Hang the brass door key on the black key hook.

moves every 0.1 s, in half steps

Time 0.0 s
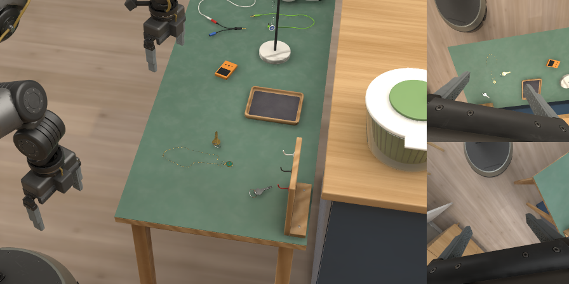C548 R419795472500600500554500584110e378712428 L469795590500600500554500584110e429696629

hold
B502500495
B508500481
R500500498 L500500496 B515500463
L505500490 B521499448
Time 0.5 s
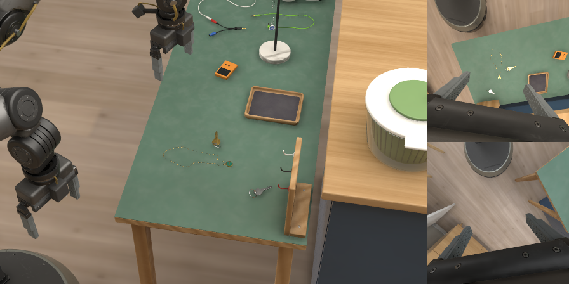C548 R418795464500600499560500580110e375712424 L476795578500600499560500580110e436696621

R503504488 B526499438
L502500490 B527498435
B526499438
B522499448
B516499463
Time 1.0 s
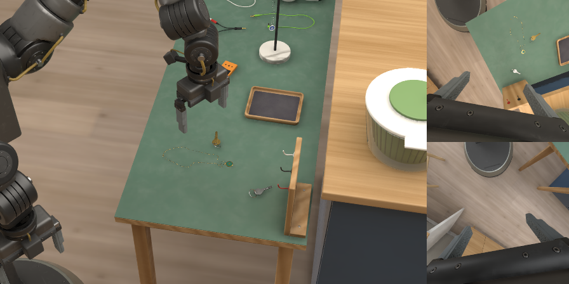C548 R411795435500600500575500566110e360712406 L493796533500600500575500566110e464696585

L497498508 B509500479
R499498506
R501498508 L499500508
L499500506
hold
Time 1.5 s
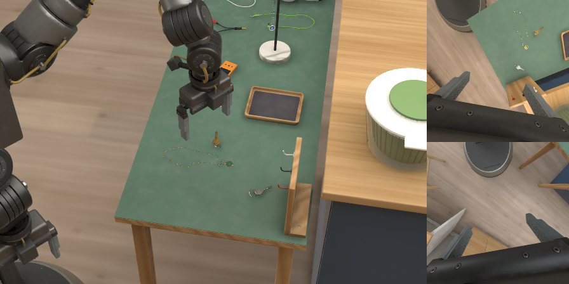C548 R410795433500600500577500564110e358712404 L494796531500600500577500564110e467696579

hold
hold
hold
hold
hold
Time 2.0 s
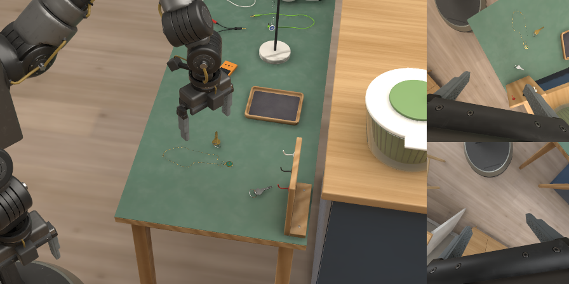C548 R410795433500600500577500564110e358712404 L494795530500600500577500564110e467696579

hold
L500504502500502500460
L501522518500508500460
L503544540500514500460
L507568562500522500460
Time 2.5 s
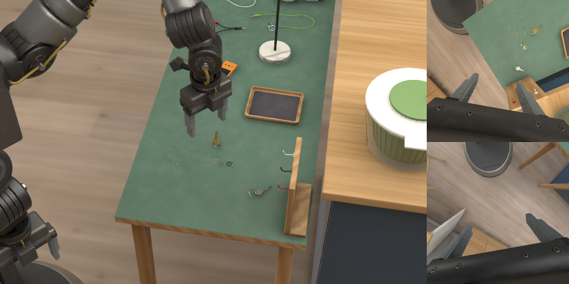C548 R410795433500600500577500564110e358712404 L495801535500600500581500559071e468699582

L510584575500526500465
L509594584500530500500
L508598588502532500500
L508598588502534500500e506560544
L508600588502534500500e503556540
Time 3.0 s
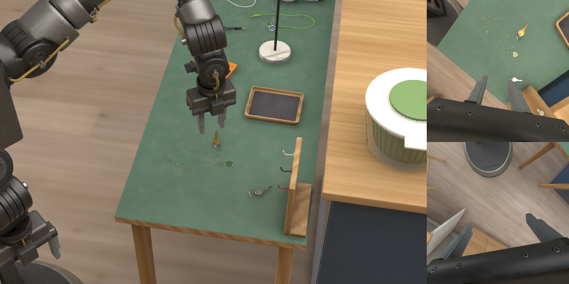C548 R410795433500600500577500564110e358712404 L497826556499600500594501534042e471715595

L508600590500534498500e502550532
L508602588500534498500e505550526
L510602586500534500500
L509602580502532500500
L508598564502526498500
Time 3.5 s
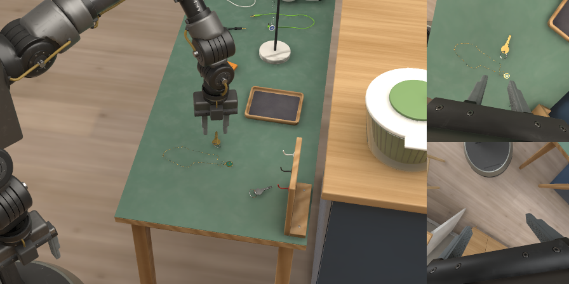C548 R410795433500600500577500564110e358712404 L500852578499600500600501506042e473730601

L504592546500520498500
L502576530500514498500
L502556520500508500500
L500532510
hold
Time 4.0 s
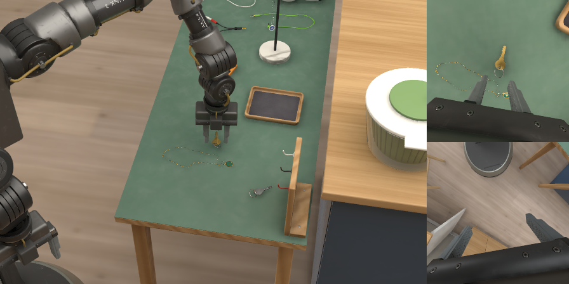C548 R410795433500600500577500564110e358712404 L500867584499600500600501497042e474744604

hold
hold
hold
L500516502
L501532504500500498500
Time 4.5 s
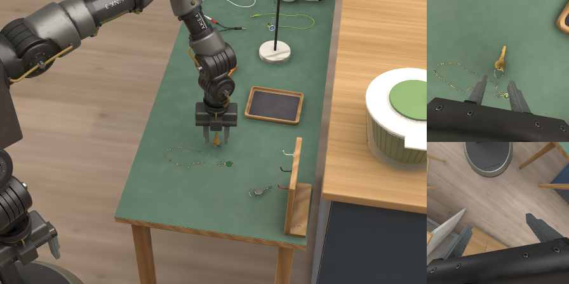C548 R410795433500600500577500564110e358712404 L500869584500600500600500497042e474745604

L498536502
L500526502
L500520500
L500518500
L500516500
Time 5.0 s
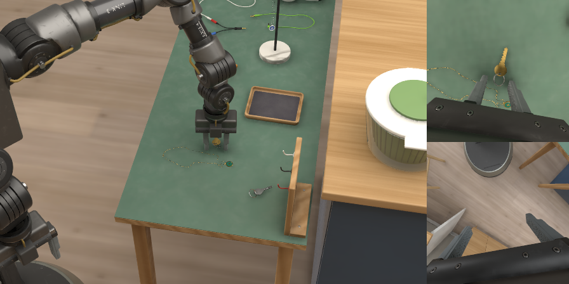C548 R410795433500600500577500564110e358712404 L500875584500600500600500497042e474752605

L500512500
hold
hold
L500502500500500500460
L500502500500500500460
L500502500500500500460
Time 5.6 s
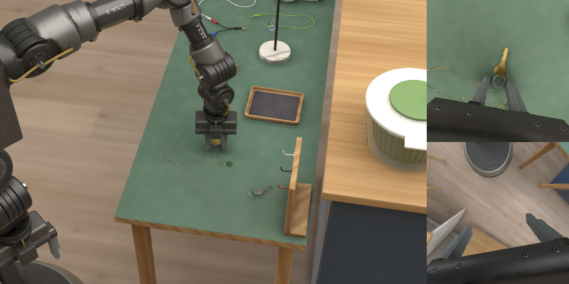C548 R410795433500600500577500564110e358712404 L500876584500600500600500497026e474754605

L500504500
hold
hold
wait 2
L500500500
L500492500
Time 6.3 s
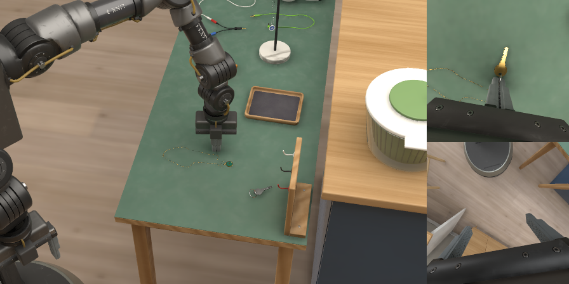C548 R410795433500600500577500564110e358712404 L500876584500600500600500497001e474754605

L500480498
L500462498
L498448498
L500434500
L498428500
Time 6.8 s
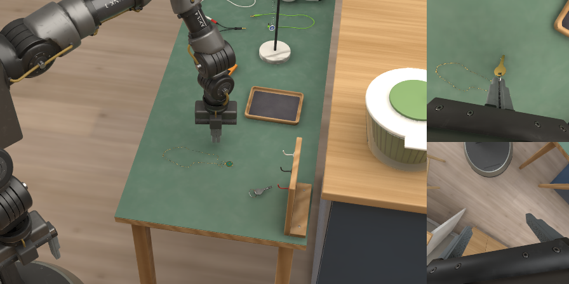C548 R410795433500600500577500564110e358712404 L500866584500600500600500497001e474743604

L500428500
L500438500
L500462500
hold
hold
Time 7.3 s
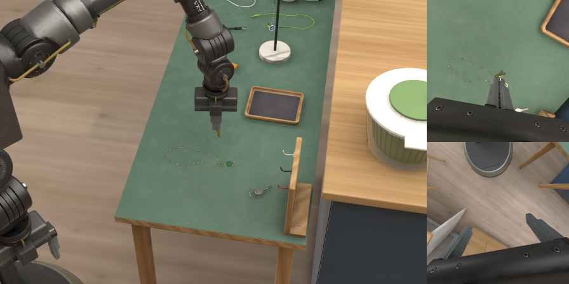C548 R410795433500600500577500564110e358712404 L500854584500600500600500497001e473730602

L500500500
hold
hold
hold
hold
L501500496
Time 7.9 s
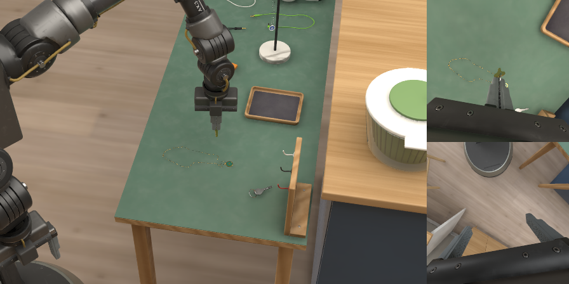C548 R410795433500600500577500564110e358712404 L500854584500600500600500497001e473730602

L510494478
L520488454502502500500
L530482431502506500500e514520487
L534478419500508500500e516536489
L534478419500508500500e515546493
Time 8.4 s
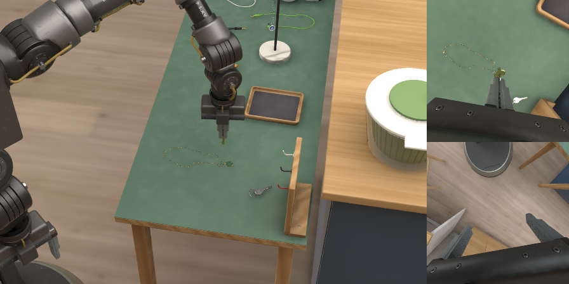C548 R410795433500600500577500564110e358712404 L506850572500600500600500494001e475735600

L531478425500506500500e519540482
L530480431500504500500e526514463
L533478427500506500500e535484435
L535476416500508500500
L536476408500508500500
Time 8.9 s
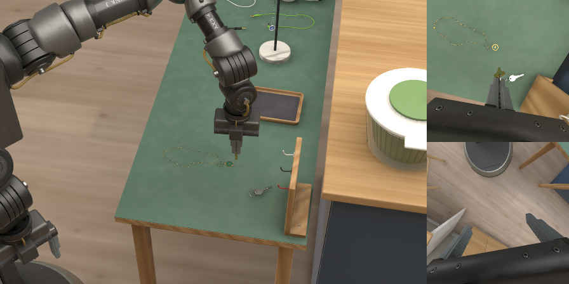C548 R410795433500600500577500564110e358712404 L514845553500600501599500489001e482736588

L540474407498508498500
L544474409498508498500
L546476418500508500500
L551484436500506500500
L555490457
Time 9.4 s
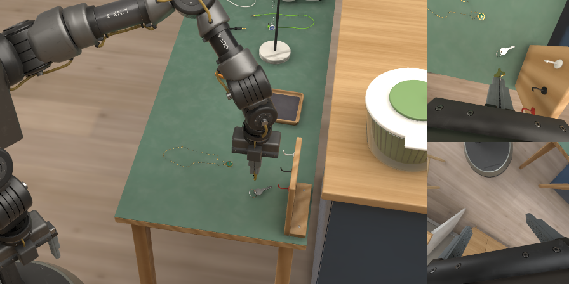C548 R410795433500600500577500564110e358712404 L525840532500600501598500482001e488731564

L549496477498502500500
L537496491
L520498498
L508498501500500498500
L500500500
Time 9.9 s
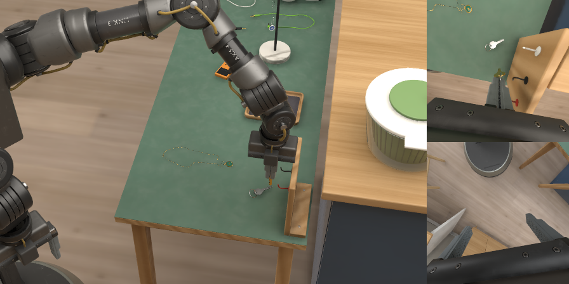C548 R410795433500600500577500564110e358712404 L533839528500600500598500481001e490732557

hold
hold
hold
L513498502
L525498502
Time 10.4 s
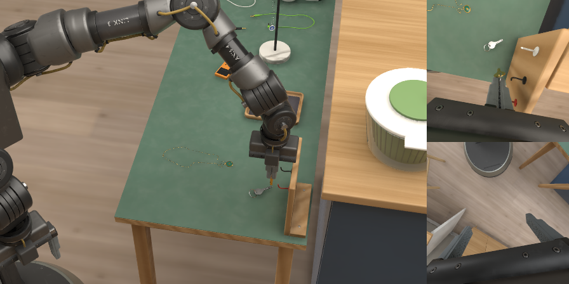C548 R410795433500600500577500564110e358712404 L535839529500600500598500481001e490732557

L526498499
L522500496
L518502497
L514502497
L512504498
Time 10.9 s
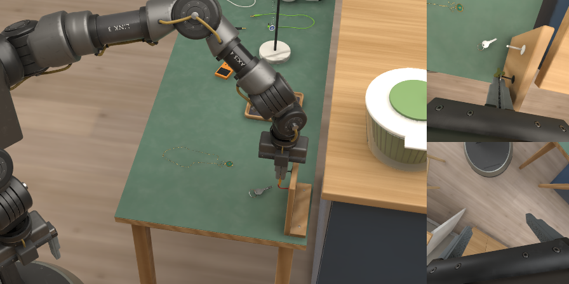C548 R410795433500600500577500564110e358712404 L539839528500600500598500481001e490734553

L508508499
L506510499
L506512499e501500482
L504512499e500494476
L502510500e499492474
